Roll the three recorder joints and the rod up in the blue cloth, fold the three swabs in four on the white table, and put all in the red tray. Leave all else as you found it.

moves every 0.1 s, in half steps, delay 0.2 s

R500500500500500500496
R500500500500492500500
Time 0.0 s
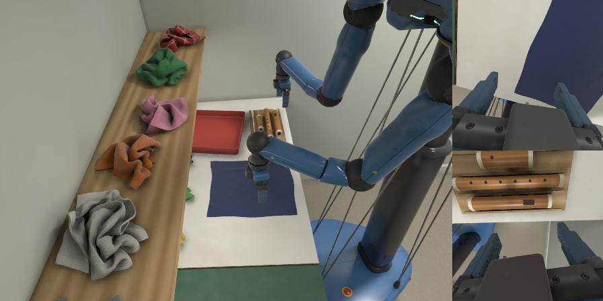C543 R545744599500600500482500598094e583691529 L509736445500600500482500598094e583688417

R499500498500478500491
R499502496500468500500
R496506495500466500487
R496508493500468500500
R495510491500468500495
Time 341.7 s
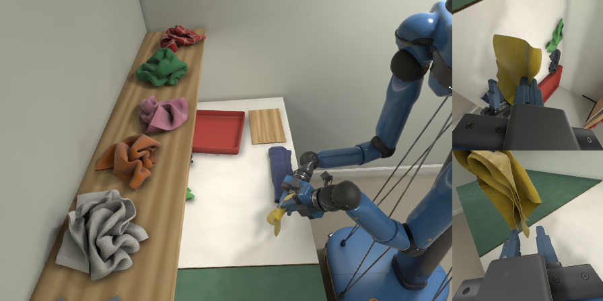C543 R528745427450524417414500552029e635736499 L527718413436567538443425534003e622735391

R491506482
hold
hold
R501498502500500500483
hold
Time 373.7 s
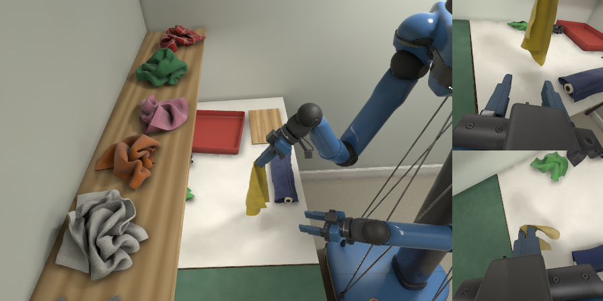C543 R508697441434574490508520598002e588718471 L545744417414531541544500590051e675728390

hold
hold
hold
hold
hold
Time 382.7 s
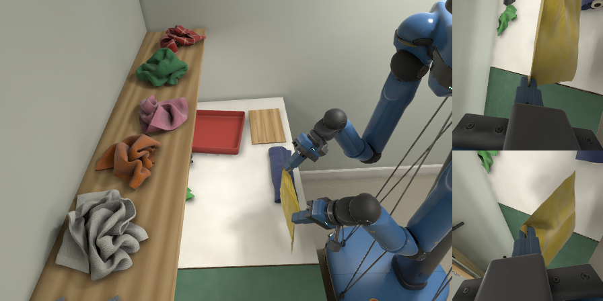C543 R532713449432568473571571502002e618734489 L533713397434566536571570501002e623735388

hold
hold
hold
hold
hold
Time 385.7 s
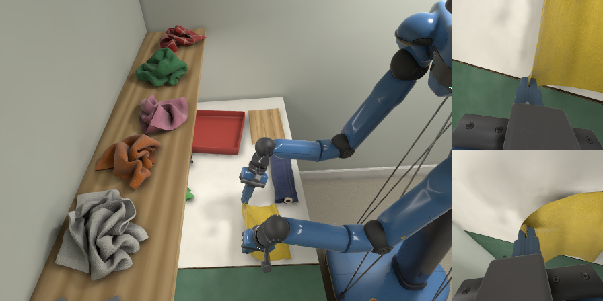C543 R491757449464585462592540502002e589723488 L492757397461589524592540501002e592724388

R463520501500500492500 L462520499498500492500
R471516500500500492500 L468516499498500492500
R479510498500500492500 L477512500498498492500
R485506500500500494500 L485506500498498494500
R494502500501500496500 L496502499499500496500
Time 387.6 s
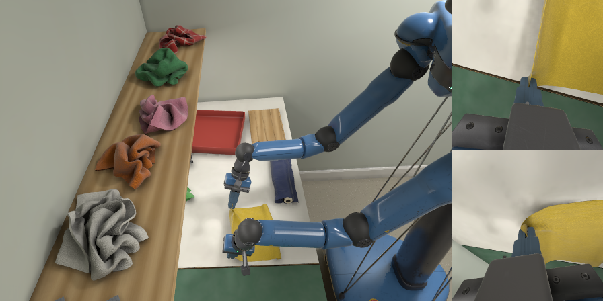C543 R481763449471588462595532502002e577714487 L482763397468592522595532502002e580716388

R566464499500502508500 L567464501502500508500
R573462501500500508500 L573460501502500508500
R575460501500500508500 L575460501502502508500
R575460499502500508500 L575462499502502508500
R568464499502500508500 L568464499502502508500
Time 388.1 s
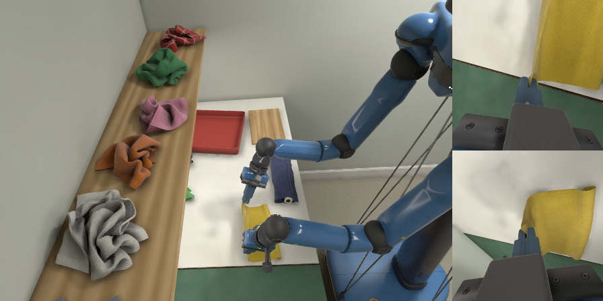C543 R497754449463585463591541501002e594725489 L497754397460589524591540502002e597726388

R558470500500500508500 L558468500502502508500
R542478500500500508500 L542476500500500508500
R527486500502500508500 L527486500500500508500
R513492500 L513494500502502506500
hold
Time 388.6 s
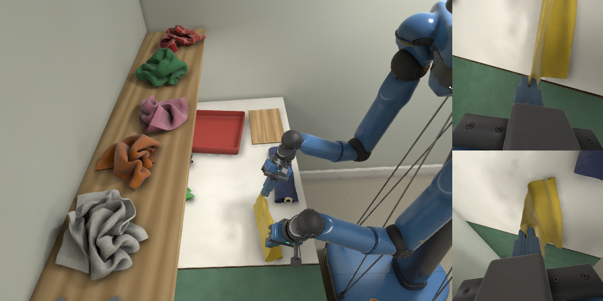C543 R514745449455582464588548501002e609732491 L515745396453585526588548502002e612733388

hold
hold
hold
hold
R502496499 L500496500
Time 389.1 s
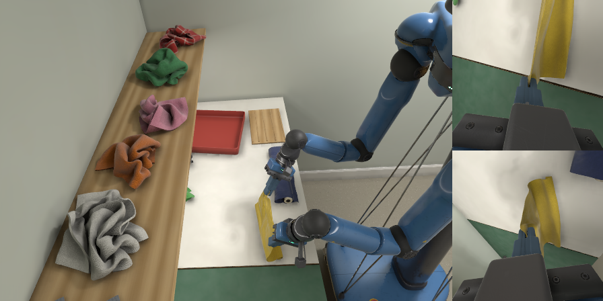C543 R515744449454582465587550502002e611732491 L516744396452583527587550501002e615733388

R500488500e502488501 L500486500e500488500
R500474500e502474501 L500472500e500472500
R501462502e502462501 L500462500e500462500
R502452501e500458500 L502454499e498458501
R500446500e498456499 L502446499e496456499
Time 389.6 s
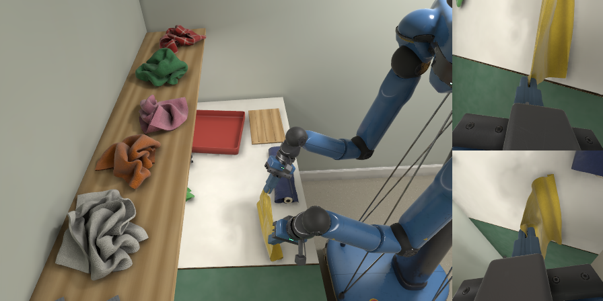C543 R516740449454582465587550502002e611729491 L516740396452583527587550501002e614730388

R500452500e498458501 L500452500e498458501
R500460500e502460501 L500460500e500460500
R500462500e502460501 L500462500e502460499
R500458500e500460500 L500458500e500460500
R500458500e500460500 L500458500e500460500
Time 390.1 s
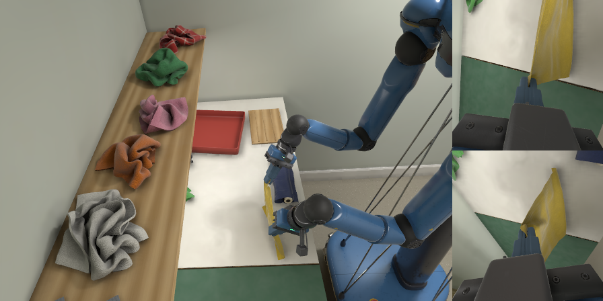C543 R516727449454582465587550502002e610718491 L516727396452583527587550501002e614719388

R500460500e502460501 L500460500e502460499
R500458500e502460501 L500458500e502460499
R500458500e502460501 L502458499e500460500
R500460500e502460501 L502460499e500460500
R500466500e505460503 L500466500e504460501
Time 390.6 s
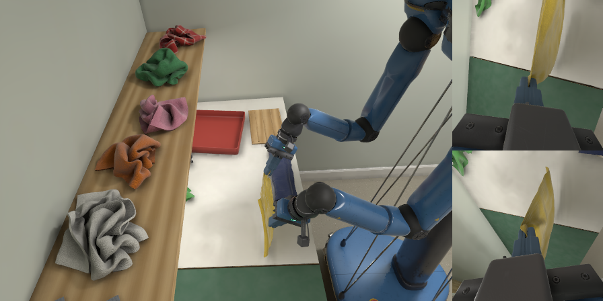C543 R516714449454582465587550502002e610704491 L516714396452583527587550501002e614705388

R500478500e507466502 L500478500e506466500
R501490502 L501490502
hold
R500500500 L500498500
hold
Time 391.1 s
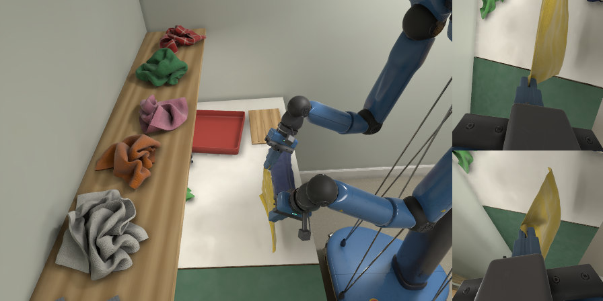C543 R516710449454582465587550502002e611697491 L516710397452583527587550501002e615698389

hold
hold
hold
hold
hold
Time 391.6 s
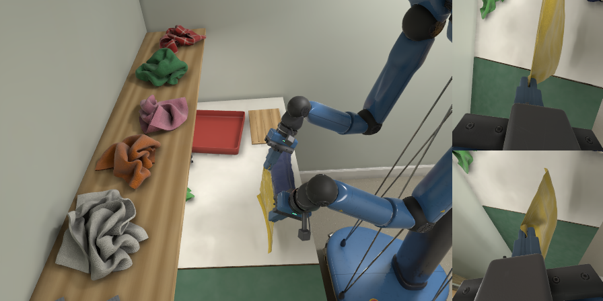C543 R516710449454582465587550502002e611697491 L516709396452583527587550501002e615698388

hold
hold
hold
hold
hold
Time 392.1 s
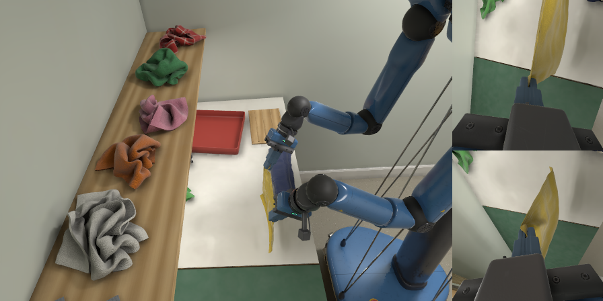C543 R516710449454582465587550502002e611697491 L516709396452583527587550501002e615698388

hold
hold
hold
hold
hold
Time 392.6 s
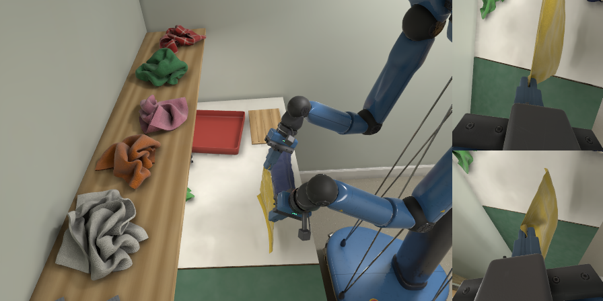C543 R516709449454582465587550502002e611697491 L516709396452583527587550501002e615698388

hold
hold
hold
R508498500 L508500500499498498500
R519498501499500498500 L518500499498498499500
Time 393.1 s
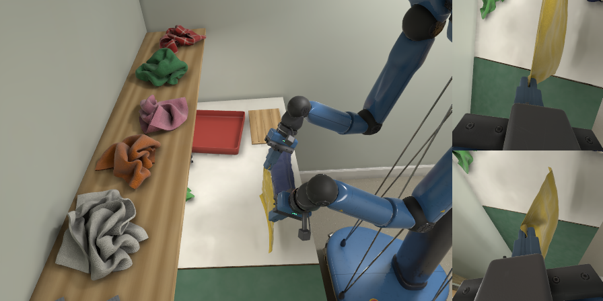C543 R516709449454582465587550502002e611697491 L516709396452583527587550501002e615698388

R532500501 L531500499495498497500
R544500500499500498500 L544498502
R556500500 L557500502497498497500
R565500500499500498500 L565502500497498497500
R571502500 L571502500497498497500
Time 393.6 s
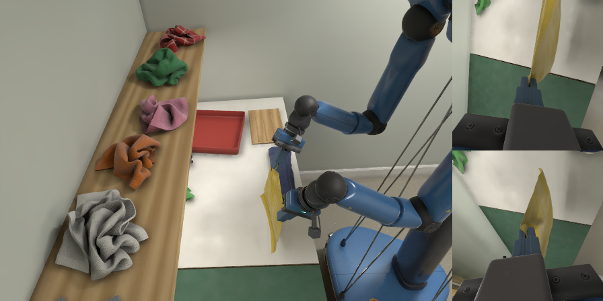C543 R523710449455582465587548501002e616699492 L524709396453585524588548502002e619699389

R575504499501500496500 L575502501497498497500
R577504500 L577504500497498497500
R575504501 L577504500497498497500
R573504499499500498500 L573504501497498497500
R569504501499500496500 L569504501495500497500
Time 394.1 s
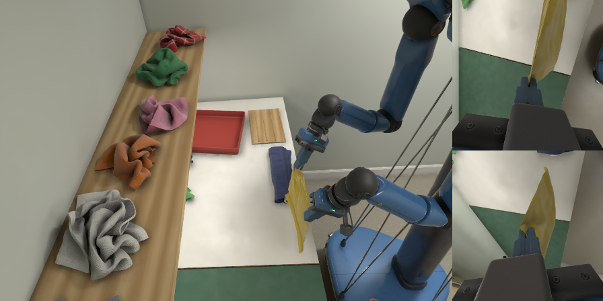C543 R544710449457583465589546502002e631701497 L544710396455587520589546502002e637701391

R561504501499500496500 L561506501495500497500
R552506501 L552508501497498497500
R544512502501500498500 L544510502
R539516499 L540516501
R531522499 L532522501
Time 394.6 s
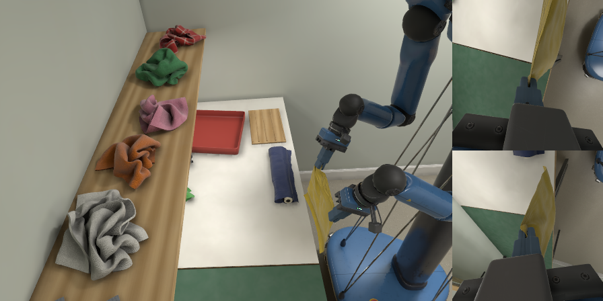C543 R561712449459584465589545501002e645701504 L562712396456588516590544502002e655699393

R523526501 L523526501
R513530500499500498500 L513530500499500498500
R504534499 L504534499
R500538500499500496500 L500538500501500498500
R500540500 L500540500501500496500
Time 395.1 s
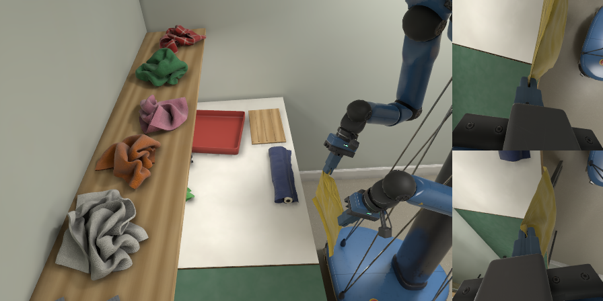C543 R568720449460585465590543501002e653699511 L568720397457589516590543502002e668696394

R500538500501500498500 L500538500
R498536501501500498500 L498534501499500498500
R492532500499500498500 L492530500
R484528501 L483528499
R470524498498500501500 L470526498502500499500
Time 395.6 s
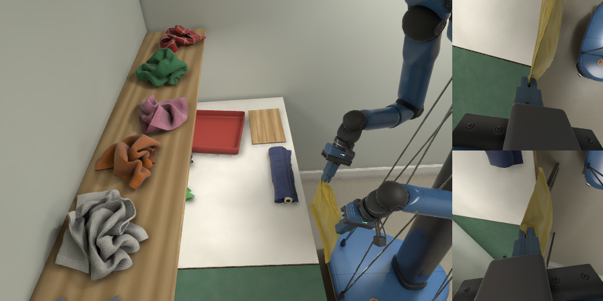C543 R567731449462586465591541501002e655698511 L568730397459590517591541502002e669696394

R458524498 L458524498
R449524498 L449524498
R446524499 L446524499
R444522500498500501500 L445522497
R446522499 L445522497502502499500
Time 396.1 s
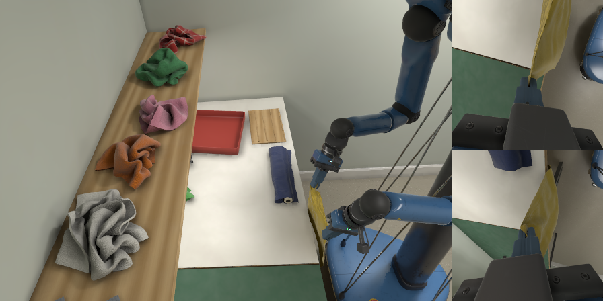C543 R557737448462585464591541501002e650700507 L557737396460590517591540502002e661698393

R446524499499500498500 L446526499
R446526499 L448528499
R444528500499500498500 L446528499501500498500
R443530498 L443528498
R441528499499500498500 L441528499
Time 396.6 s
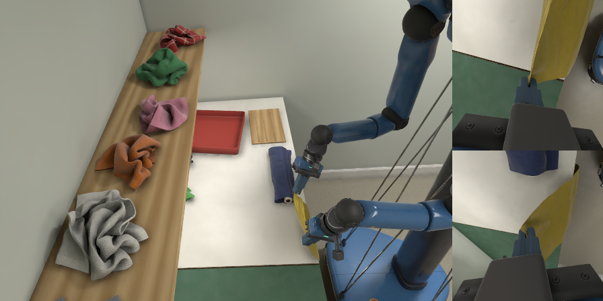C543 R541744448463585463592540501002e638701500 L542744396461590519592540502002e646701392

R441526499499498498500 L441526499501500498500
R446524499 L443524498
R448524499499500498500 L448524499501500498500
R450522500499500496500 L449522498
R448520501 L449520498501500498500
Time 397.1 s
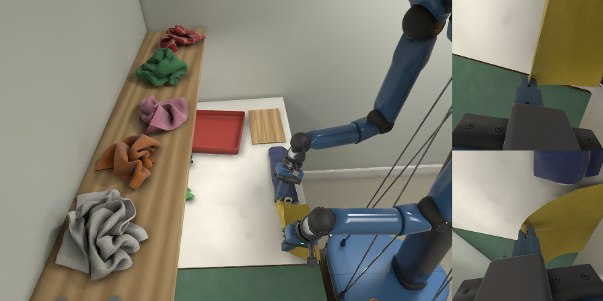C543 R525752448465586462592538502002e623700495 L526752396463591520593537502002e629701390

R448520499501500498500 L448518499501500496500
R448518499501500496500 L448518499
R448518499 L449518498499500498500
R450518500499502496500 L451518498501500496500
R458514500 L458514498
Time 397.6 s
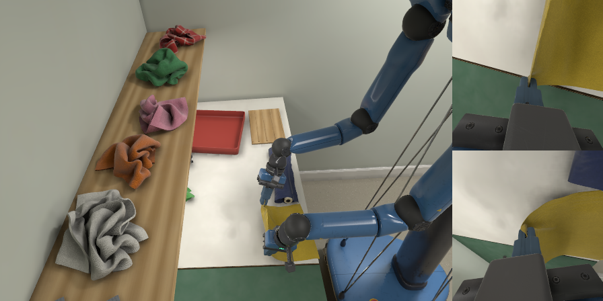C543 R510758448468587462594535501002e607696491 L511758396466592521594535502002e613698389

R465510500501500498500 L464510498501500498500
R475508499501500496500 L475508499501500498500
R485504500 L485504500501500496500
R494502500 L494500500
hold
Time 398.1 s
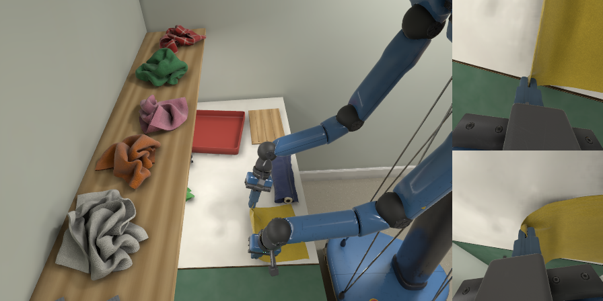C543 R500762447471588462595532501002e593690488 L501762395469593522595531502002e599693388

hold
hold
L500500500
hold
hold
R504496501501500502500 L506494500499500504500
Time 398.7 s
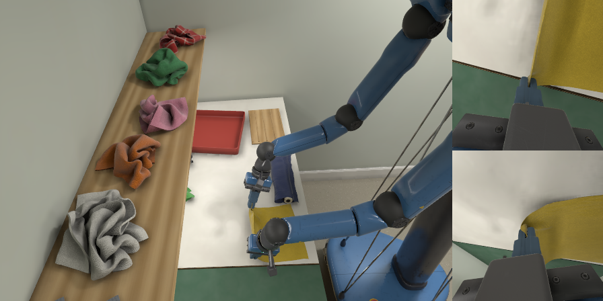C543 R500762447471588462595532501002e592689488 L501762395470593522595531502002e597692388

R511490501500500506500 L515488500500500508500
R517486501500500508500 L525484501500500508500
R521484500501500510500 L532480501500500508500
R523486500499500511500 L535482500499502511500
R523492500498500509500 L535486500499500511500
